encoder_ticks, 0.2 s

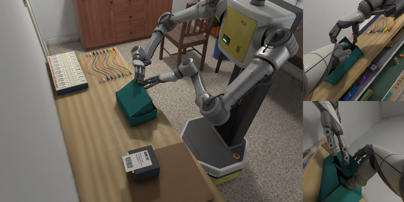R joints 31 54 -61 92 -4 31 39, 600 -127 118, 39 64 -66, 1 71 70, 85, tips 11 2 134, 24 104 135, 6 102 135, -11 97 131. L joints 51 20 -94 115 -6 -91 97, 481 -91 66, 25 -6 -97, -94 25 -25, 39, tips 30 -104 101, 29 -155 104, 5 -165 111, -19 -152 111. Torso joints 757. Base. Camera 889 808 911, -27 -67 -69, -94 35 3
2401,2667,1349,3096,2001,2405,2492,85,11,2,134,24,104,135,6,102,135,-11,97,131,2626,2278,981,3362,1984,1014,3149,39,30,-104,101,29,-155,104,5,-165,111,-19,-152,111,757,0,0,2048

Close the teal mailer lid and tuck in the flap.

2415,2666,1329,3094,2001,2390,2514,87,10,-2,134,24,102,135,6,102,135,-11,97,131,2626,2279,985,3359,1995,1019,3148,40,30,-105,101,29,-155,104,5,-166,110,-19,-156,106,757,0,0,2048
